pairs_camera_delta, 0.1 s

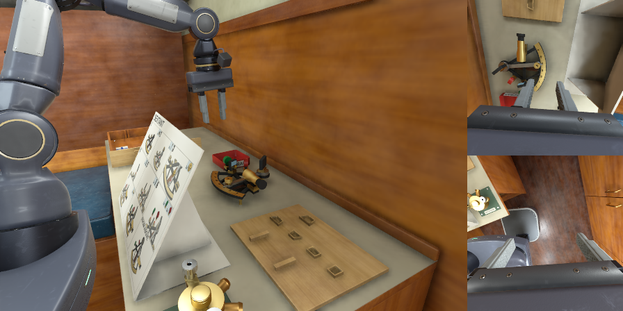R -58 26 -33, 3 94 34, 19 33 -92, 110. L -52 -106 705, 9 92 37, -89 25 -39, 39. Base. Camera 406, -3 -94 -34

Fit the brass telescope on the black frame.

R: position x=+0 y=+0 z=+0 rotation rx=+0.0 ry=+0.0 rz=-0.1 | L: position x=-27 y=-20 z=-8 rotation rx=-0.8 ry=-0.8 rz=+2.3 | base forward=+0 left=+0 turn_left=+0.0
